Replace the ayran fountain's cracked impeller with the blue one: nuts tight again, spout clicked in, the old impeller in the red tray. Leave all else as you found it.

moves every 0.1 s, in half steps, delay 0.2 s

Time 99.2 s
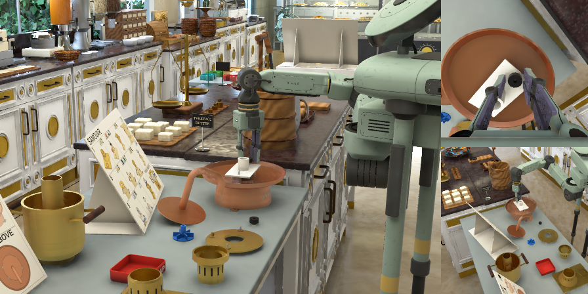C514 R522631744500600500598500521035e612580746

R500500502500616500500e498504502
R500500500500598500500e498510504
R500500500500578500465
R500500500500542500500
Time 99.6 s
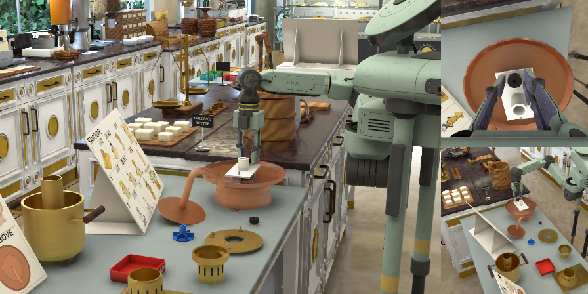C514 R522631745500600500579500439035e612581746

R500498500500504500500
R500500500500452500500
R500498500500408500500
R500498500500388500500
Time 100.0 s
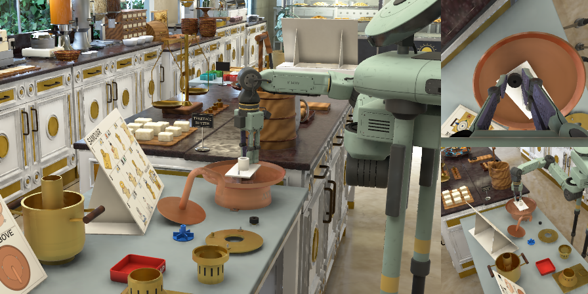C514 R522631745500600500566500425026e612581746

R500498498500384500500e490544517
R500496498500382500500e491528511
R500496498500382500500e496506502
R500496498500382500500e500494498
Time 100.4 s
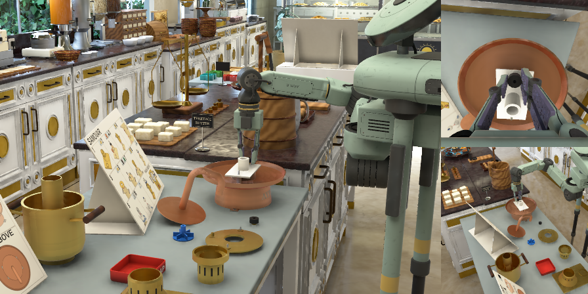C514 R522631745500600500600500499025e610589749

R500494498500380500500e500494498
R500494498500382500500
R500494498500384500500e500498500
R500492498500384500500e500492498
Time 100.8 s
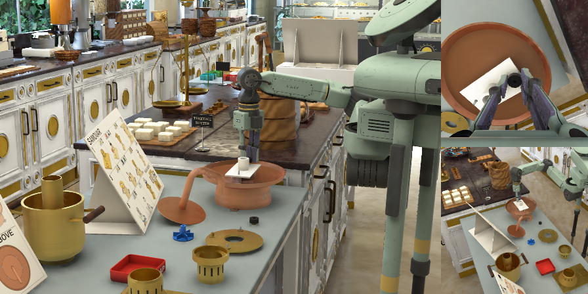C514 R522631745500600500553500585025e610590749

R500492498500382500500e502488496
R502492498500384500500e500494498
R502492498500380500500e502492498
R502492498500382500500e498504502
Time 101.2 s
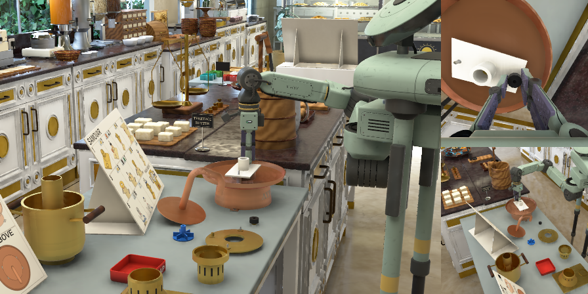C514 R522631745500600500479500598025e611589749

R502492498500382500500e500500500
R502492500500382500500e500500500
R502492500500382500500e502494498
R502492500500384500500e500500500
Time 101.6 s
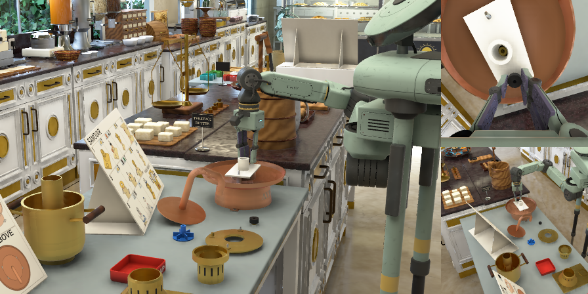C514 R522631745500600500410500543025e610589749

R500492500500384500500e502488496
R500492500500384500500e500494498
R500492500500388500500e500500500
R500492500500402500500e500494498
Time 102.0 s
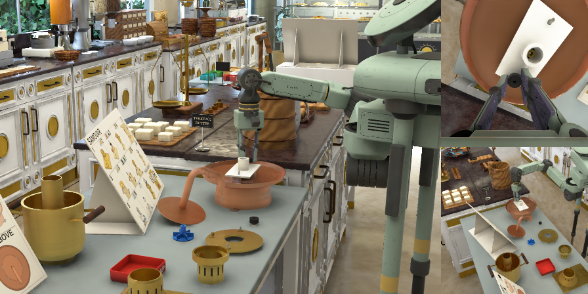C514 R522630745500600500410500456025e611589749

R502498500500422500500e500506502
R500504500500456500500
hold
R500500500
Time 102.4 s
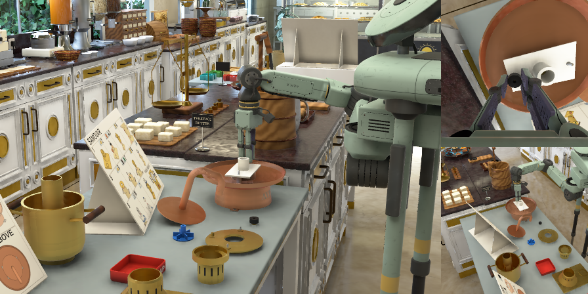C514 R523629745500600500456500410025e610589749

hold
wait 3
R500502500
hold
hold
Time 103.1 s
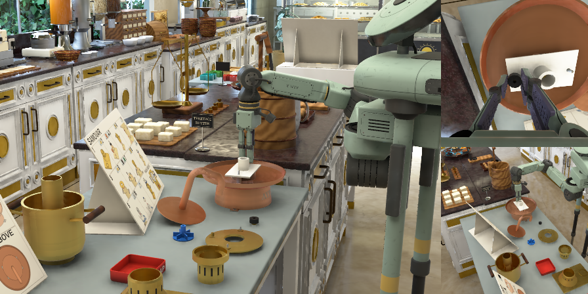C514 R522630745500600500458500409025e610590749

hold
R502474500500512500500
R508450501500526500500
R543450510500540500500
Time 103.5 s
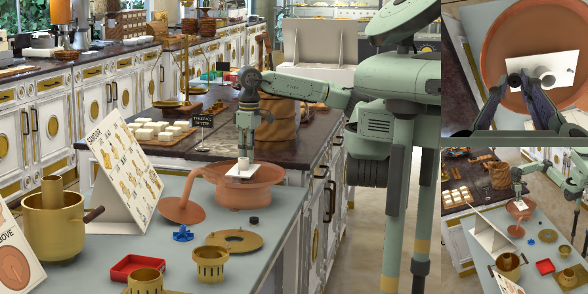C514 R523628745500600500455500411025e610588749

R580466521500550500500
R601482527498554500500e599484466
R607498526498552498500
R607516526500556498500
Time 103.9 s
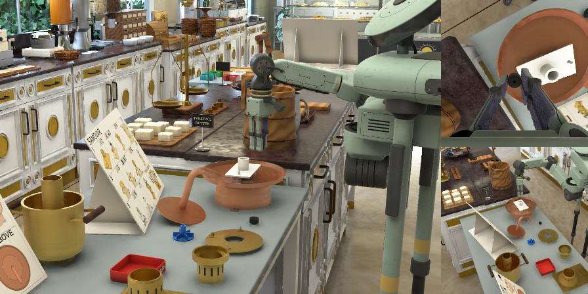C514 R538620749499600500427500432025e625583744

R597536523500560498500
R570566517498560498500
R539592510500558500500
R518604504500554500500
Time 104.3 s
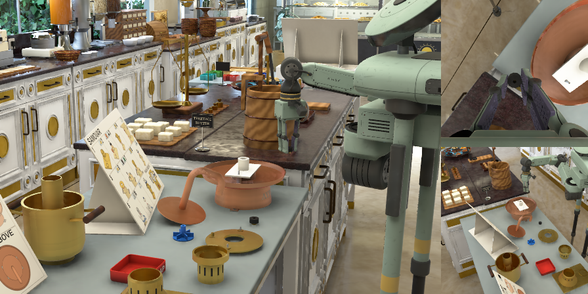C514 R558628754500600500404500470025e644586735

R506602499500548500500e514524499
R500582500500536500500e506516501
R500562500500526500500
R500542500502514500500
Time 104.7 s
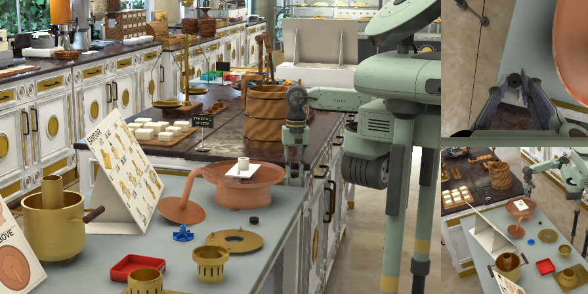C514 R560650754500600499400500506025e648592735

R500528500502506500500
R500516500
hold
hold
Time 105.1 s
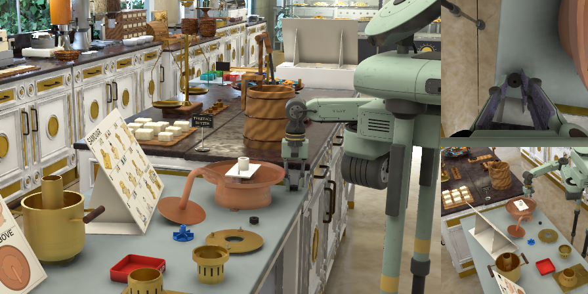C514 R560657754500600500401500514025e648594735

R500504500498500500511
hold
hold
hold
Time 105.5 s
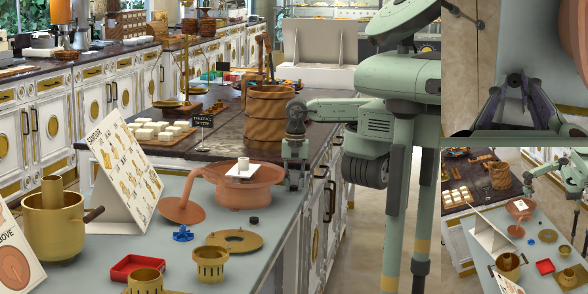C514 R560657754500600499401500514032e648594735

hold
hold
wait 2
R500472500500488500500
R500442500500474500500
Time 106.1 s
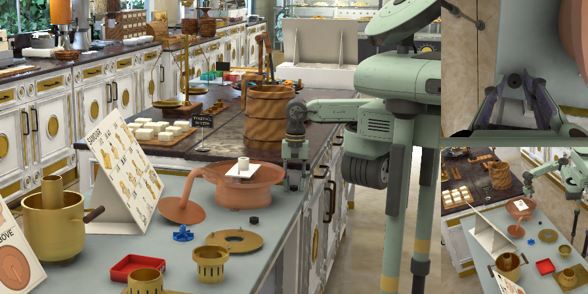C514 R560657754500600499401500514036e648595735

R500414500500464500500
R500398500500456500500
R494388497500448500500
R481390490500444500509
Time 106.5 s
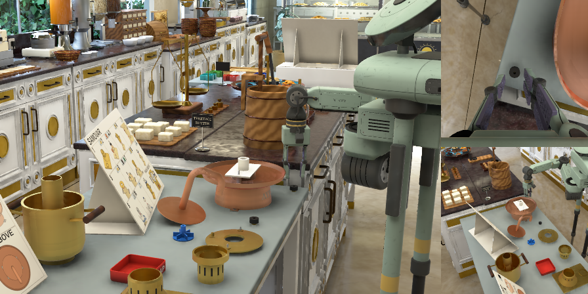C514 R560639754500600500401500488036e648589734

R453410474500438500500
R426442461500438498500
R407470451500442498500
R396490446500446500500e403484535
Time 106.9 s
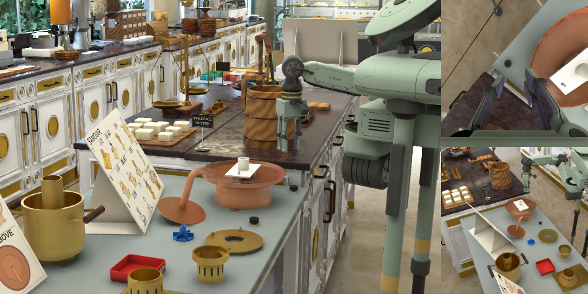C514 R548619748500600500419500441045e637584738

R396500446500450500500
R398502445500450500500
R411516452500450502500
R426530461500452502500
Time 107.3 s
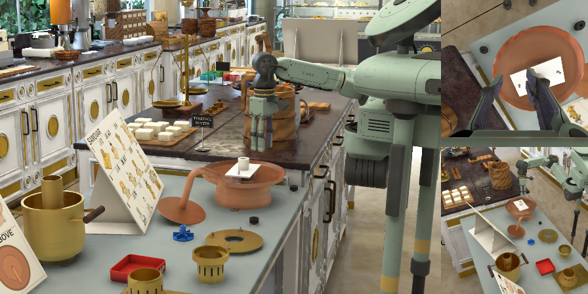C514 R528619737501600500444500417045e615581745

R456542476500464502500
R487546493500478502500
R502540500498490502500
R502530500
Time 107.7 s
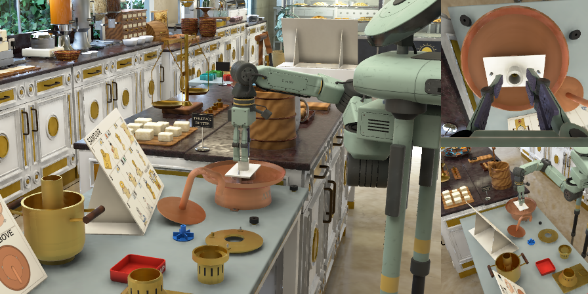C514 R518627731500600500469500405045e604587749

R500518500500500500500
R500504500500500500460
R500500500500500500460
R500500502500500500460
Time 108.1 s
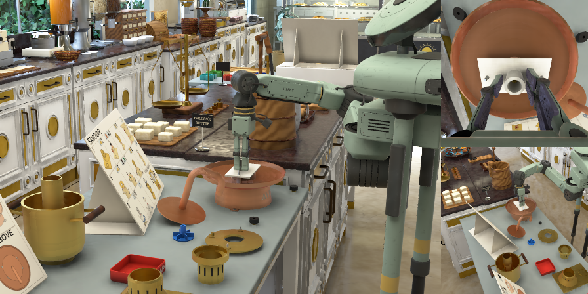C514 R518631731500600500470500405045e605589750

R500500500500500500460
hold
hold
hold
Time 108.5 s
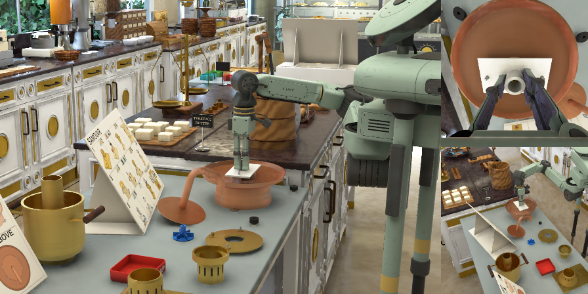C514 R518631731500600500470500405033e605589750

hold
hold
hold
R502470502
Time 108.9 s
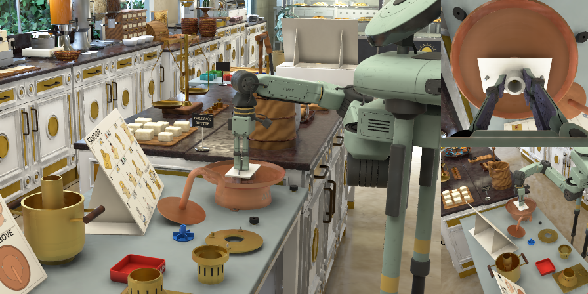C514 R518631731500600500470500405032e605589750

R505444510500506500500e503464488
R514446543500532500500e519464486
R525466576500558500500e533476487
R533482591500570500500
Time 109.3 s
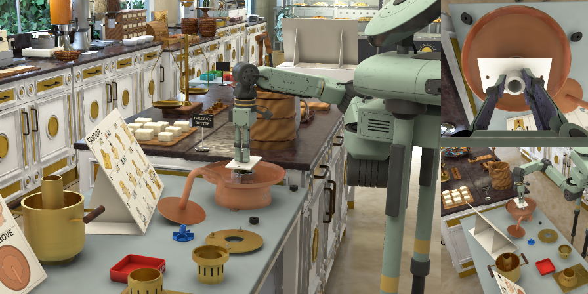C514 R520622735500600500460500408032e606584748

R533490595502572500500
R533494595502574500500
R533494593500572500500
R533494595500572500500
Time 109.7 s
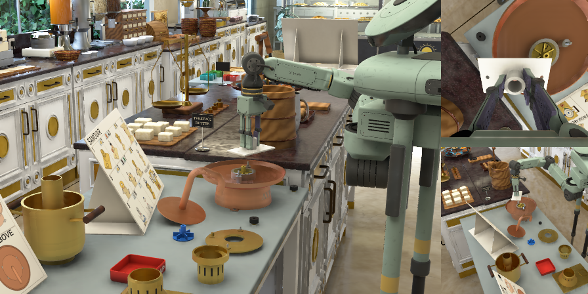C514 R527620756500600499418499443032e614581745

R535494597502576500500
R533494593502574500500
R531498590502570498500
R527520578502560498500e494498501
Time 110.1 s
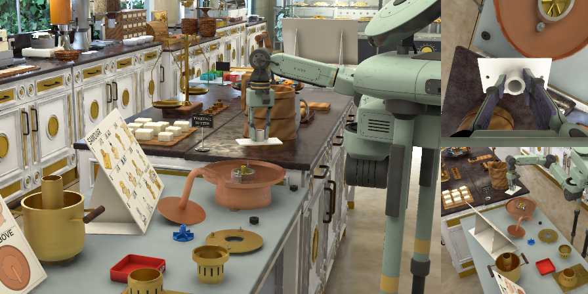C514 R534618777499600499400499496032e616579744

R519544556502542500500e502510504
R511560531502524500500
R503566510
R498552500
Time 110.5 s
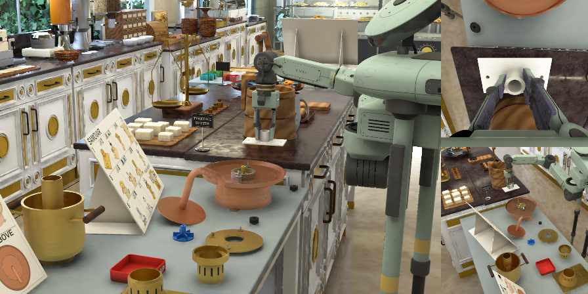C514 R539627790500600499405500530032e615581745

R498534498
R500518498
hold
hold
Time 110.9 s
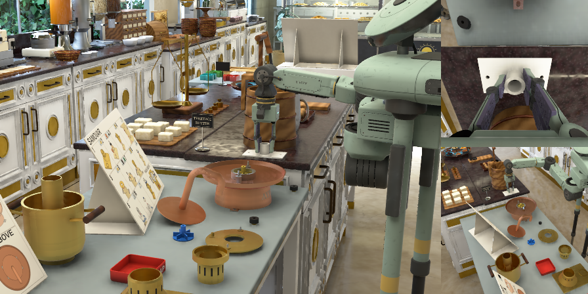C514 R539635790500600500405500530032e617585746

hold
R500502500500500500514
hold
hold
hold
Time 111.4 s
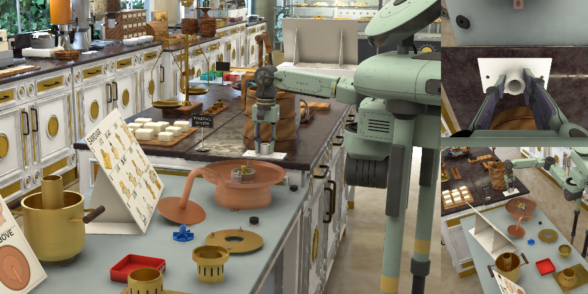C514 R539635790500600500405500530036e617585746

hold
hold
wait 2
R500472500
R500442500
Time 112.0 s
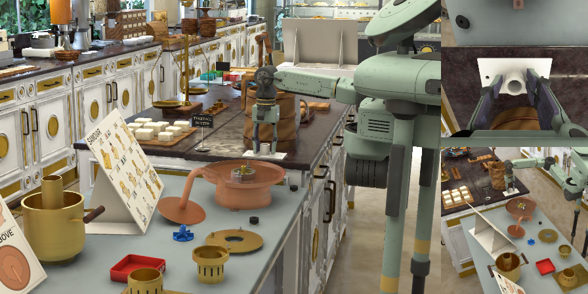C514 R539635790500600500405500530046e617585746

R497416494500496500500
R492412481500488500500
R479444444500468500500
R467488409500448500500
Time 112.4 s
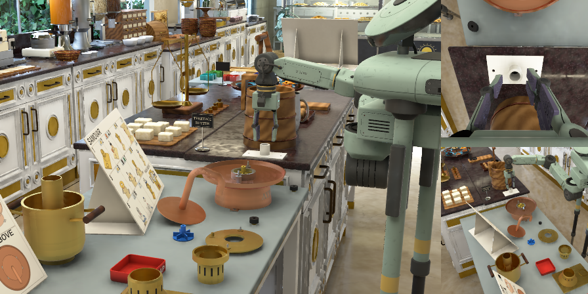C514 R538619789500600500404500526046e614578744

R464510393500438500500
R461512387500434500500
R461510387498434498500e488504505
R459510387498436498500e480502506
